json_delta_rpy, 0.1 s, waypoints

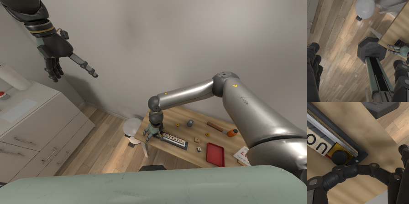R 390 -29 41, 0 -1 -100, -38 92 -1, 0, tips 0 -8 127, 23 77 145, 0 3 129, -23 78 145. L 489 302 463, 0 0 -100, 0 -100 0, 126, tips 0 76 145, 23 -74 147, 0 -74 147, -23 -74 147. Base. Camera 130 0 728, 61 -3 -79, -4 -100 0

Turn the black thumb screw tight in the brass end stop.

{"right": {"position": {"x": 4.3, "y": -26.5, "z": -5.4}, "rotation": {"roll": 0.5, "pitch": 0.2, "yaw": -0.6}, "grip": 0.01, "thumb": {"thumb_x": 0.0, "thumb_y": 4.8, "thumb_z": -2.4}, "index": {"index_x": 0.0, "index_y": -6.0, "index_z": 2.5}, "middle": {"middle_x": 0.0, "middle_y": -8.8, "middle_z": -5.9}, "ring": {"ring_x": 0.0, "ring_y": -5.9, "ring_z": 2.6}}, "left": {"position": {"x": 0.0, "y": -0.9, "z": 0.2}, "rotation": {"roll": 0.1, "pitch": 0.0, "yaw": 0.0}}, "base": {"forward": 0.2, "left": 0.3, "turn_left": 0.0}}
